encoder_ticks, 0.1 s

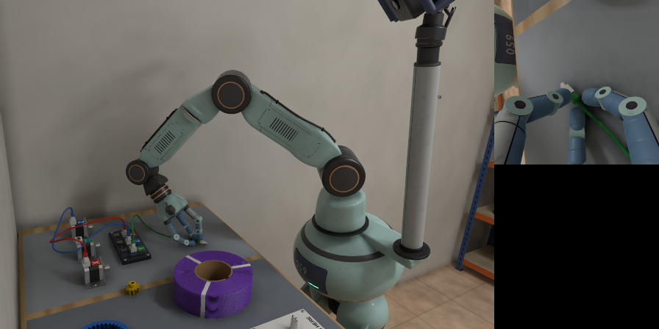R joints 32 43 89 13 81 4, 322 -183 18, -47 47 -75, 53 -53 -66, 14, tips 0 -15 147, 13 8 146, -13 8 146. Torso joints 202. Base. Camera 717 724 552, -50 -82 -29, -86 51 6
2414,2532,3066,2195,2967,2095,14,0,-15,147,13,8,146,-13,8,146,202,0,0,2048

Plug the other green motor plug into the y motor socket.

2414,2537,3066,2195,2964,2093,15,0,-15,146,13,7,146,-13,9,147,202,0,0,2048
